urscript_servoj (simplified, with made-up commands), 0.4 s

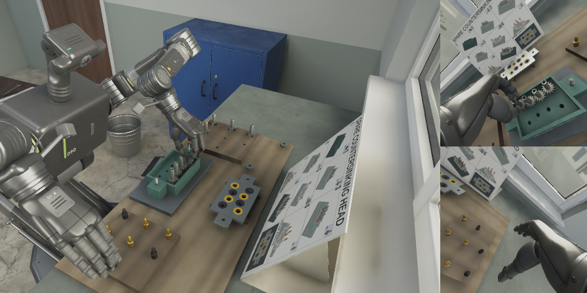R joints 143 63 -89 95 -91 90 -148, 550 -354 166, 0 0 -100, 100 -1 0, 96, tips 15 -12 123, 21 106 124, 4 106 125, -13 107 122, -28 104 102. L joints 145 26 -100 107 87 -80 81, 527 38 95, 3 0 -100, -100 1 -3, 20, tips 14 -28 124, 23 -63 126, 6 -63 125, -10 -40 64, -21 -40 57. Torso joints 107. Base. Camera 875 -550 633, -31 74 -60, 91 42 5
right: servoj([2.4915, 1.1036, -1.5518, 1.6502, -1.5860, 1.5702, -2.5896])
right: rq_move(0)
right: set_thumb([0.015, -0.012, 0.123])
right: set_index([0.021, 0.106, 0.124])
right: set_middle([0.004, 0.106, 0.125])
right: set_ring([-0.013, 0.107, 0.122])
right: set_little([-0.028, 0.104, 0.102])
left: servoj([2.5390, 0.4521, -1.7492, 1.8724, 1.5145, -1.3896, 1.4198])
left: rq_move(202)
left: set_thumb([0.014, -0.028, 0.124])
left: set_index([0.023, -0.063, 0.126])
left: set_middle([0.006, -0.063, 0.125])
left: set_ring([-0.010, -0.040, 0.064])
left: set_little([-0.021, -0.040, 0.057])
set_torso([0.107])
set_base([0.000, 0.000, 0.0000])

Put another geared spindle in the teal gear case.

left: servoj([2.5467, 0.4513, -1.7407, 1.8590, 1.5269, -1.3980, 1.4053])
left: rq_move(204)
left: set_thumb([0.015, -0.029, 0.124])
left: set_index([0.023, -0.064, 0.125])
left: set_middle([0.006, -0.064, 0.125])
left: set_ring([-0.010, -0.040, 0.065])
left: set_little([-0.021, -0.039, 0.059])
set_base([0.000, 0.000, -0.0002])
